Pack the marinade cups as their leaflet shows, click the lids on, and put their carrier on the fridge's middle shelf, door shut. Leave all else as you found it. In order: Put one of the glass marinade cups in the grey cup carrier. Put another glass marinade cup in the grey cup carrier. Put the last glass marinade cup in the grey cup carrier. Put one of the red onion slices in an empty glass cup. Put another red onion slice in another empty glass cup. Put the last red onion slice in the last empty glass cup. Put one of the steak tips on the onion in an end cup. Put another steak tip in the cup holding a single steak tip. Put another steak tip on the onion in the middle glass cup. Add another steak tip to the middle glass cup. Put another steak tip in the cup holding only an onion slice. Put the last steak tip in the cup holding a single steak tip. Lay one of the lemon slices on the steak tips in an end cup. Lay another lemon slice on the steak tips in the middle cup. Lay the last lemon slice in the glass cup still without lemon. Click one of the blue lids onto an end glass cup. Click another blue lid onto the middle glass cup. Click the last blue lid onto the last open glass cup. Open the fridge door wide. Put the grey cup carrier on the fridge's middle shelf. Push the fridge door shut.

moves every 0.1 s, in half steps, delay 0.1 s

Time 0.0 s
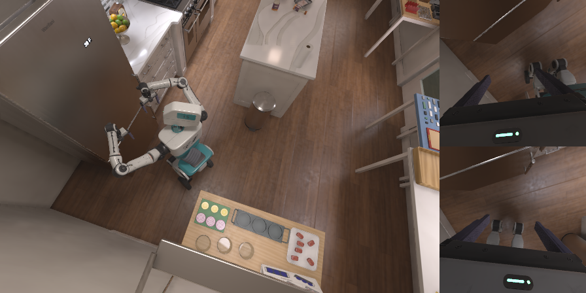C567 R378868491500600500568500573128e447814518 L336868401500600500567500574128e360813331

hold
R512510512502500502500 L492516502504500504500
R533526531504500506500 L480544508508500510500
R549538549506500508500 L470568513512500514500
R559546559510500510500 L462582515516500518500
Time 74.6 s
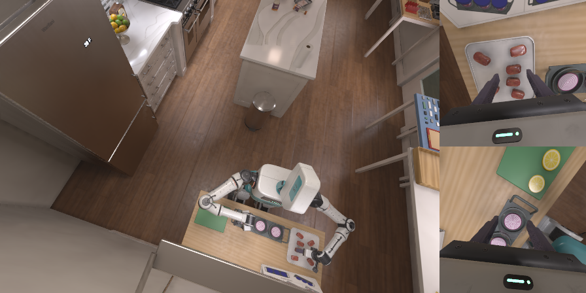C567 R568877253500600500495500600080e499803282 L687891198500600500404500528072e744833246

R402500480
R401500478
R402500480
R402500480
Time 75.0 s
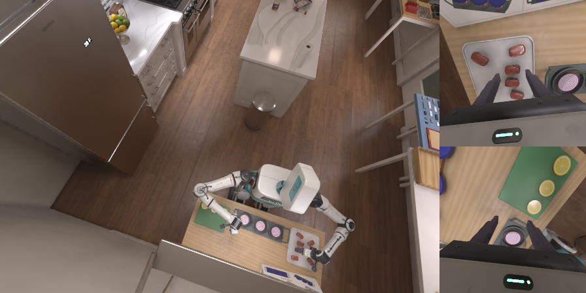C567 R547877248500600500495500600080e492804300 L686891199500600500404500528072e744833246

R402500480
R404500479499500502500
R418500483
R436500488
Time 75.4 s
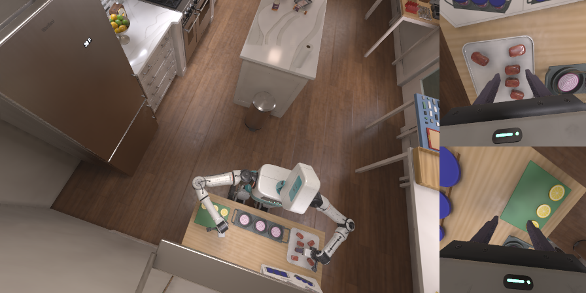C567 R525877244500600500495500600080e489806310 L686891199500600500404500528072e744833246

R464500492
hold
hold
hold
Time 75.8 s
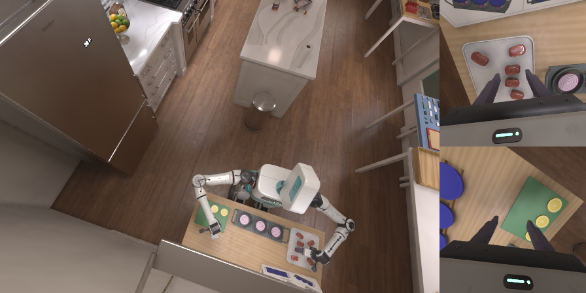C567 R516877242500600500495500600080e489806312 L686891199500600500404500528072e744833246

L502522506500498500500
L503544510
L502550508
L501546504
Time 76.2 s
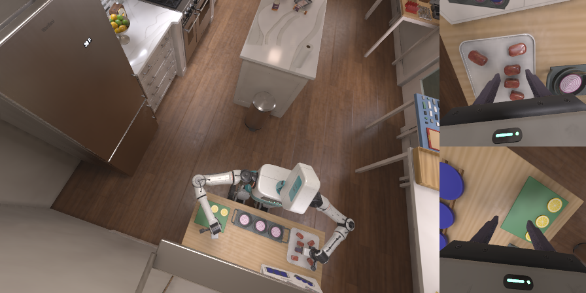C567 R516877242499600500495500600080e489806312 L687896200500600500404500527072e744834248

L500540500
L500534500
L500520500500498500500
hold
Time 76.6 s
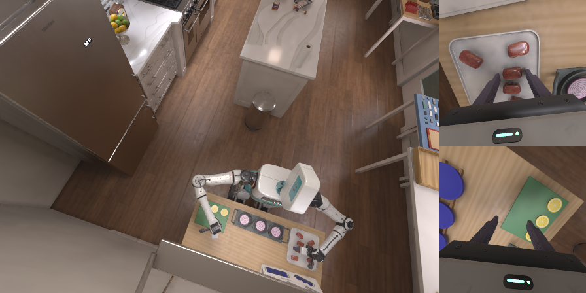C567 R516877242499600500495500600080e489806312 L687905200500600500404500527072e744836249

L500500500500500500500
L500500500500500500478
hold
hold
hold
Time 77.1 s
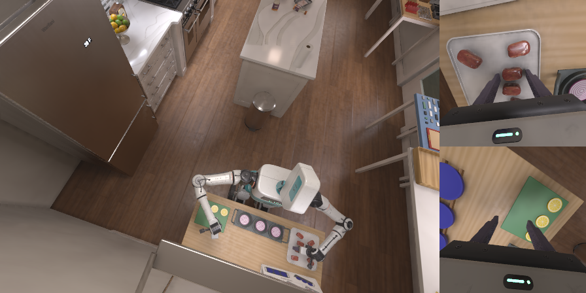C567 R516877242499600500495500600080e489806312 L687906200500600500404500526064e744837249

hold
hold
L500494500
L500472500
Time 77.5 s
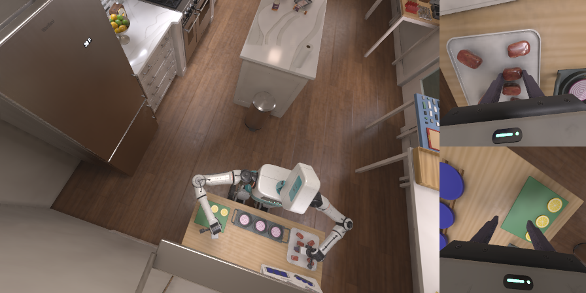C567 R516877242499600500495500600080e489806312 L687906200500600500404500526053e744837249

L500446500
L493428504
L482422510
L462432520502502499500
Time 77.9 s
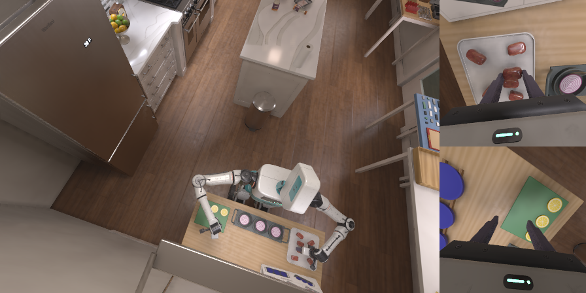C567 R516877242499600500495500600080e489806312 L686893201500600500403500526053e745834248

L440446529e472506463
L423468536500502500500e463502453
L412488541500502500500e457500448
L407498545e450498444
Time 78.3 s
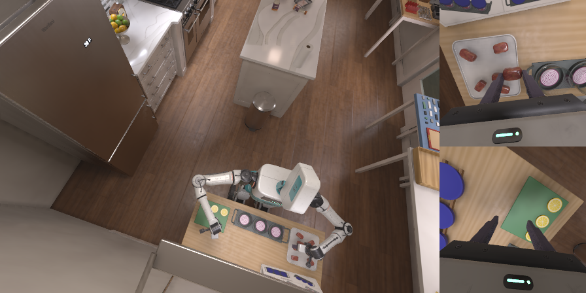C567 R516877242499600500495500600080e489806312 L672884208501600500404501527053e739834240

L407498545501502502500e443494442
L408500547e436488442
L408500547502502501500e430482442
L407500545e420484445
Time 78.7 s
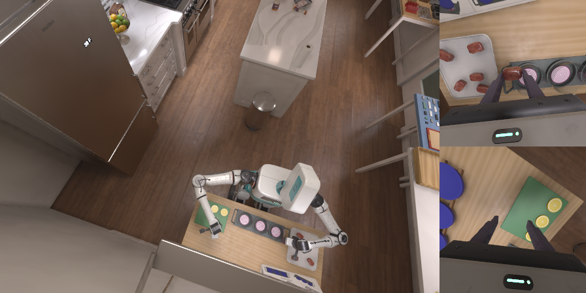C567 R516877242499600500495500600080e489806312 L651884218501600500404501528053e726833227

L407500545501502502500e413484449
L407498545501504502500e405490456
L407498545e400484461
L408500547501502502500e398490473
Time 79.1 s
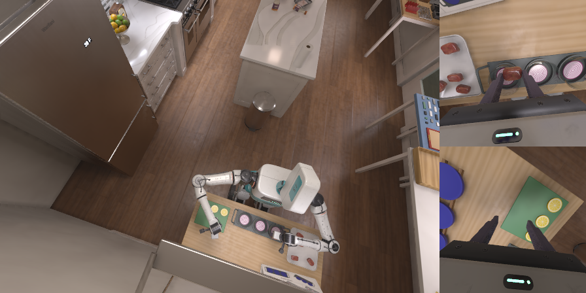C567 R516877242499600500495500600080e489806312 L631883227501600500405501530053e706830215

L407500545e395498484
L407500545501502502500e394486488
L407498545e396478494
L410498546501502502500e397488506
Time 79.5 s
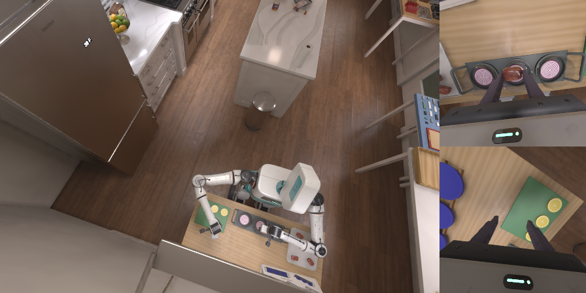C567 R516877242499600500495500600080e489806312 L610884237501600500405501531053e682827211

L410500546e400496516
L407500545499502502500
L408500542
L422498538501502502500
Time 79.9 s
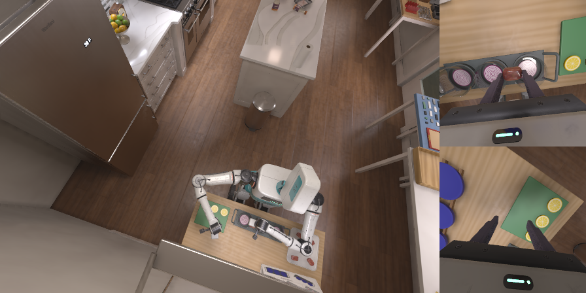C567 R516877242499600500495500600080e489806312 L590884247501600500406501533053e659825214

L442498528
L469500516
L489500505
hold
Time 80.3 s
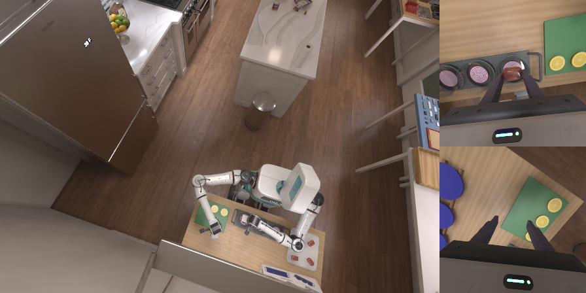C567 R516877242499600500495500600080e489806312 L580884253500600500406500533053e646825219

hold
hold
L502518499500502500500
L504538499
L504548499
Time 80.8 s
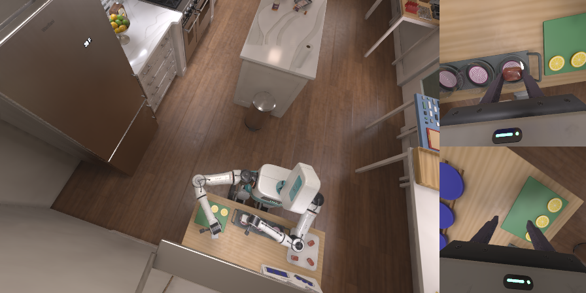C567 R516877242499600500495500600080e489806312 L579884253500600500406500534053e646826219

L502550499
L500546500
L500542500
L500534500
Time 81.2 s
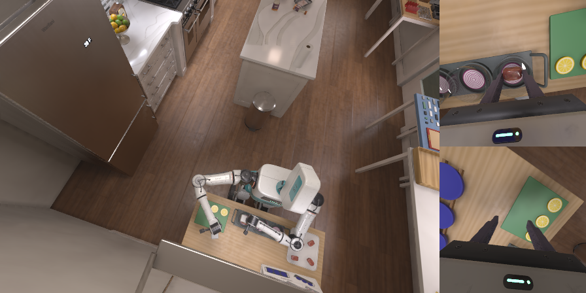C567 R516877242499600500495500600080e489806312 L580896253500600500406500534053e647831220

L500524500498500501510
L500512500498500501509
hold
L500500500
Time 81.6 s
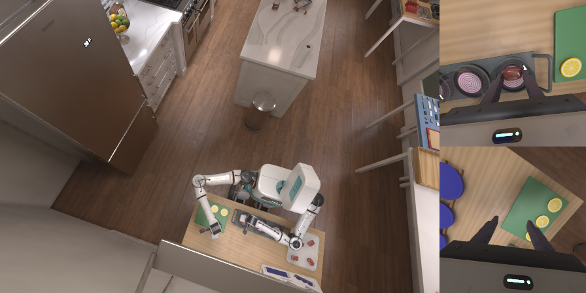C567 R516877242499600500495500600080e489806312 L580901253500600500406500534053e648834221

hold
hold
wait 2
L500472500
L500442500e497468490
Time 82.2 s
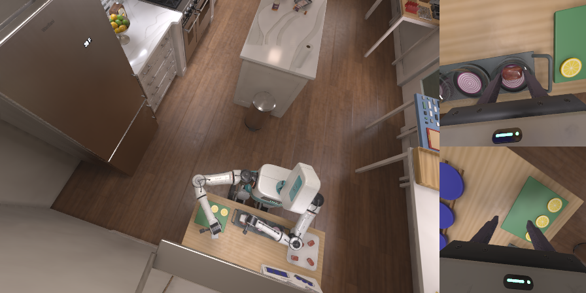C567 R516877242499600500495500600080e489806312 L580901253500600500406500534062e648834221

L503426497e497460489
L512426492500500500510e506462486
L534440475502498499500
L559460459502496499500
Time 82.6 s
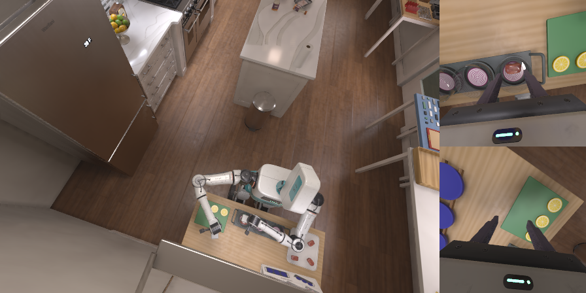C567 R516877242499600500495500600080e489806312 L581887252499600499406500534062e648826218

L576480448500494500500
L585494443499494498500
L586500440501494498500
L586502440501494498500
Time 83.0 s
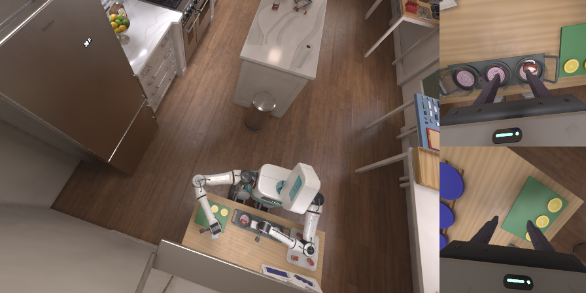C567 R516877242500600500495500600080e489806312 L596881241499600500405499530072e665824212

L584502441499494498500
L584500441499494498500
L586500440499494498500e602490507
L586500440499494498500e600488513
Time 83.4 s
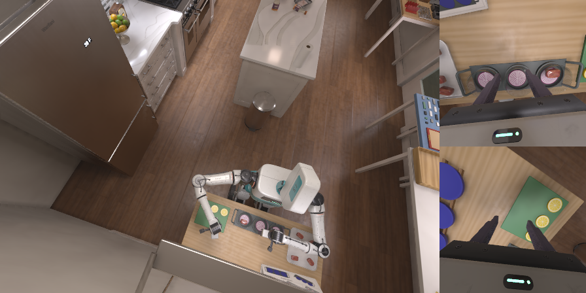C567 R516877242500600500495500600080e489806312 L615881228499600500403499526072e688824210

L584500439500494500500e592484520
L584500439500494500500e585490526
L586500440499494498500e580488530
L587502442501494498500
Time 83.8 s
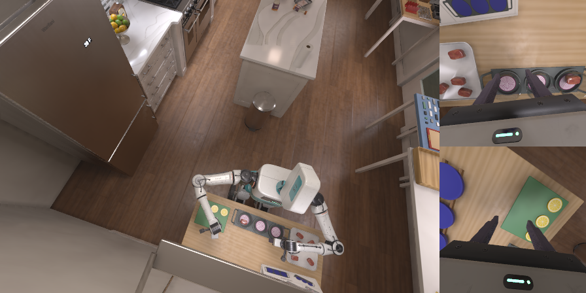C567 R516877242500600500495500600080e489806312 L632881216499600500403499522072e709822215

L584500441499494498500
L584500439499494498500
L584500439500494500500
L584504441500494500500
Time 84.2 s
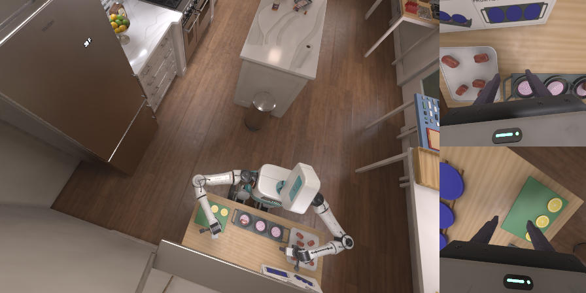C567 R516877242500600500495500600080e489806312 L653881202500600501402500517072e725819223

L581518444499496498500
L576534448499496498500
L559544459
L539546471498498499500
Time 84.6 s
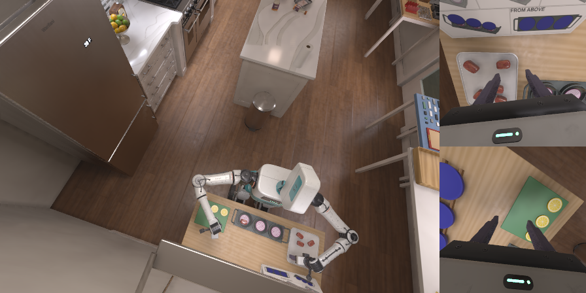C567 R516877242499600500495500600080e489806312 L671885189500600501401499514072e734819230

L519528486
L505510496
hold
hold
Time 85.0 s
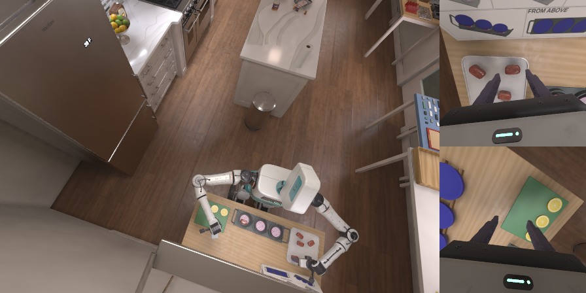C567 R516877242499600500495500600080e489806312 L676891186500600500401500513072e735820231

hold
L499520496
L500542492501502502500
L500550494e495508497
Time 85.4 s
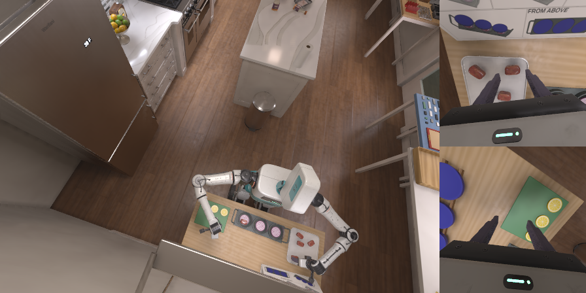C567 R516877242499600500495500600080e489806312 L676892185500600500401500513072e735821231

L499546496500502500500
L499540498
L500534500
L499518498
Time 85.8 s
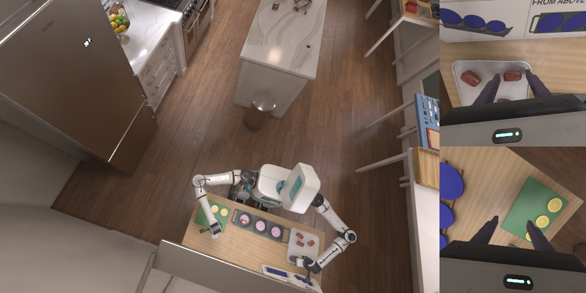C567 R516877242499600500495500600080e489806312 L676902184500600501401500515072e734823230

L500506500
hold
L500500500498500501478
hold
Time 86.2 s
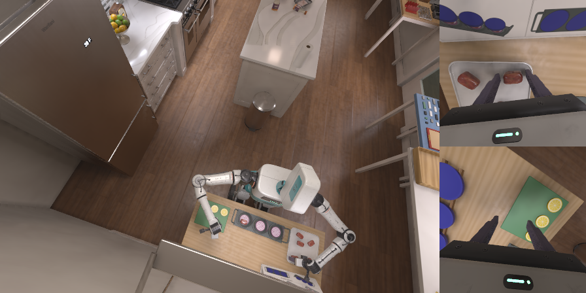C567 R516877242499600500495500600080e489806312 L676906184500600501401500514072e733824230

L500500500500500500500
hold
hold
hold
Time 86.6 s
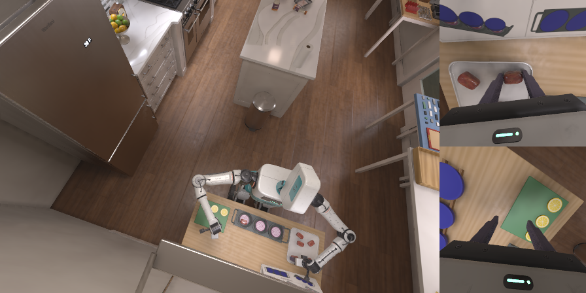C567 R516877242499600500495500600080e489806312 L676906184500600500401500514055e734824231

L500494500
L500472500
L498446501
L494428506
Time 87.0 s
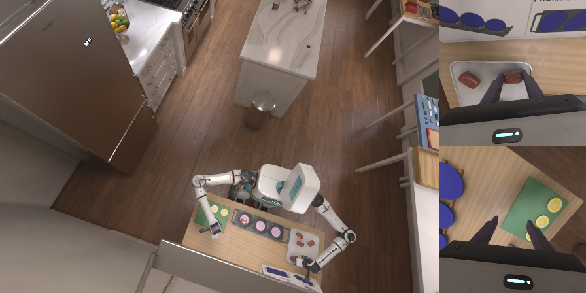C567 R516877242499600500495500600080e489806312 L676903184500600500401500515053e734823231

L485422513500502500500
L466432527
L448446541502502499500
L432468552502504499500
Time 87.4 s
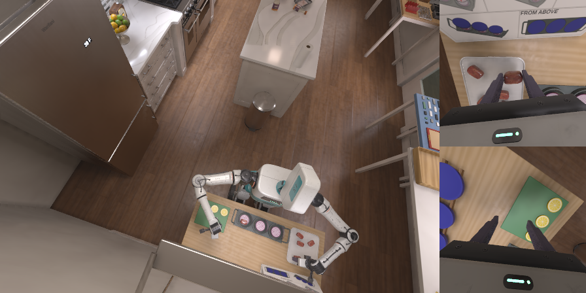C567 R516877242499600500495500600080e489806312 L672888187499600500401499515053e734819230

L424488559500506500500e464502471
L421498564500506500500e459502469
L420500566502504499500
L419500564502504499500
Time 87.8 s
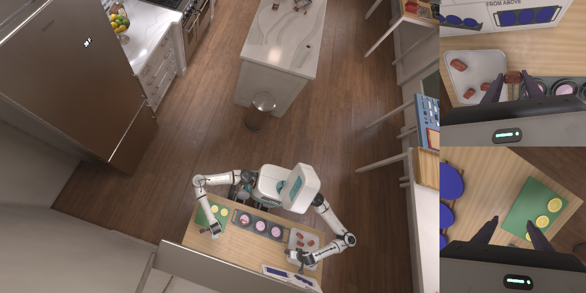C567 R516877242499600500495500600080e489806312 L656883200500600499402500519053e727819224

L419500564501506502500
L419500564501506502500
L419500564
L419500564502504499500e413508470
